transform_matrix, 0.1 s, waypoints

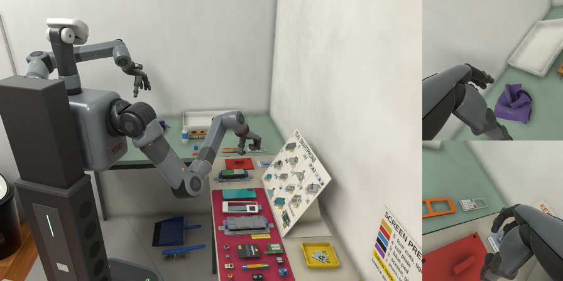R 510 -500 60, 0 0 -100, 82 -58 0, 24, tips 17 19 108, 26 74 109, 6 44 75, -13 40 67. L 601 78 267, 0 0 -100, -100 0 0, 96, tips 17 13 122, 29 -106 123, 6 -107 125, -18 -107 121. Base. Camera -794 -786 792, 84 30 -45, 33 -94 -2
right matrix: 0.578 0.816 -0.002 0.510 0.816 -0.577 0.005 -0.500 0.003 -0.004 -1.000 0.060; gripper: 0.024; thumb: 0.017 0.019 0.108; index: 0.026 0.074 0.109; middle: 0.006 0.044 0.075; ring: -0.013 0.040 0.067
left matrix: 0.001 -1.000 -0.001 0.601 -1.000 -0.001 0.000 0.078 0.000 0.001 -1.000 0.267; gripper: 0.096; thumb: 0.017 0.013 0.122; index: 0.029 -0.106 0.123; middle: 0.006 -0.107 0.125; ring: -0.018 -0.107 0.121
base: 0.000 0.000 0.000

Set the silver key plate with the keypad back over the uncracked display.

right matrix: 0.443 0.897 -0.003 0.537 0.897 -0.443 0.004 -0.501 0.003 -0.005 -1.000 0.060
left matrix: 0.001 -1.000 -0.001 0.601 -1.000 -0.001 0.000 0.078 0.000 0.001 -1.000 0.268
